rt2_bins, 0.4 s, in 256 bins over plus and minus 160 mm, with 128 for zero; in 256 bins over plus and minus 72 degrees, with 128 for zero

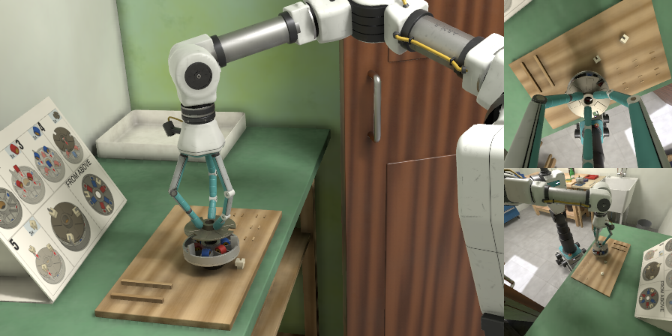R 596 0 109, 0 0 -100, -55 -83 0, 23, tips 0 -17 199, 16 9 199, -16 9 199. Base. Camera -205 873 722, 57 -72 -40, -80 -60 -6

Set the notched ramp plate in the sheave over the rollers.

0 128 129 121 127 130 129 243 128 128 128 128 128 128 127 128 128 128 128 128
